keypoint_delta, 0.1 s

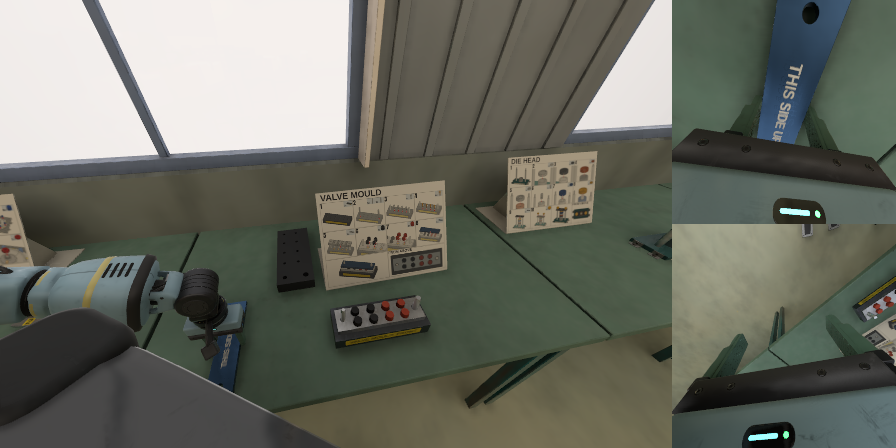R 466 197 48, 0 100 0, -94 0 34, 110. L -273 585 265, -1 100 0, -98 -1 -17, 58. Base. Head 20 38. Camera 598, 0 61 79, 100 0 0

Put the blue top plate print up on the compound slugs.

R500500500 L510472504510499503491499496 B500500500
